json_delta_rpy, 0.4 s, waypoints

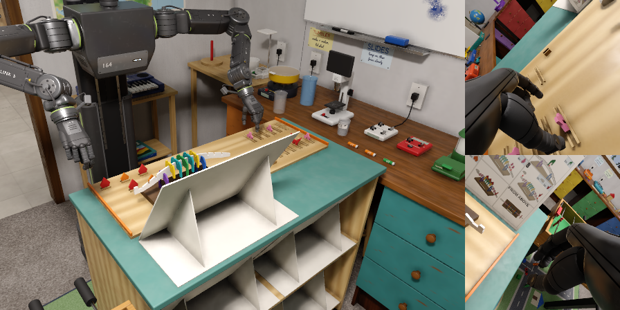R 518 -312 178, 0 0 -100, 100 1 0, 19, tips 13 24 105, 20 55 105, 5 55 105, -9 34 55, -19 34 49. L 453 345 68, 0 0 -100, -100 1 0, 41, tips 12 -2 104, 12 -76 105, 5 -37 62, -8 -33 56, -18 -33 50. Base. Camera 1406 -573 721, -65 57 -51, 64 77 4

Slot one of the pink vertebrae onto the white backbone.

{"right": {"position": {"x": 0.0, "y": -0.1, "z": -0.1}, "rotation": {"roll": -0.1, "pitch": 0.1, "yaw": 0.1}, "grip": 0.24, "thumb": {"thumb_x": 0.2, "thumb_y": -0.2, "thumb_z": -0.9}, "index": {"index_x": 0.0, "index_y": -0.1, "index_z": 0.2}, "ring": {"ring_x": 0.0, "ring_y": 0.5, "ring_z": -0.3}, "little": {"little_x": 1.0, "little_y": 0.1, "little_z": -1.1}}, "left": {"position": {"x": -1.0, "y": 1.5, "z": -1.6}, "rotation": {"roll": 0.1, "pitch": 0.4, "yaw": 0.6}, "thumb": {"thumb_x": 0.0, "thumb_y": -0.1, "thumb_z": 0.0}, "index": {"index_x": 0.0, "index_y": -0.2, "index_z": 0.0}, "middle": {"middle_x": 0.0, "middle_y": 0.0, "middle_z": -0.6}, "ring": {"ring_x": -0.1, "ring_y": -0.5, "ring_z": -0.9}, "little": {"little_x": 0.2, "little_y": 0.0, "little_z": 0.1}}, "base": {"forward": 0.1, "left": -0.2, "turn_left": 0.0}}
